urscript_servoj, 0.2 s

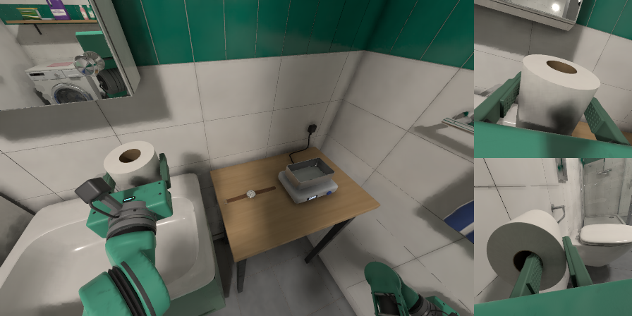R joints 29 -13 57 33 43 140 48, 220 -618 764, -75 -66 -3, -66 75 6, 33. L joints -19 -44 83 91 110 65 19, 537 218 1141, 93 37 0, 37 -93 0, 91. Torso joints 160. Base. Head 0 42. Camera 284 0 1390, 74 0 -67, 0 -100 0
servoj([0.5085, -0.2298, 0.9976, 0.5724, 0.7454, 2.4414, 0.8297]) # right
rq_move(175) # right
servoj([-0.3300, -0.7593, 1.4491, 1.5930, 1.9195, 1.1263, 0.3346]) # left
rq_move(33) # left
set_torso([0.160])
set_base([0.000, 0.000, 0.0000])
set_head([0.0011, 0.7348])

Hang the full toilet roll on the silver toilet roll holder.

servoj([0.6464, -0.0391, 0.8430, 0.4411, 0.7043, 2.5082, 0.8915]) # right
rq_move(187) # right
servoj([-0.3311, -0.7576, 1.4490, 1.5913, 1.9164, 1.1277, 0.3359]) # left
rq_move(42) # left
set_base([0.000, 0.000, -0.0003])
set_head([0.0026, 0.7352])
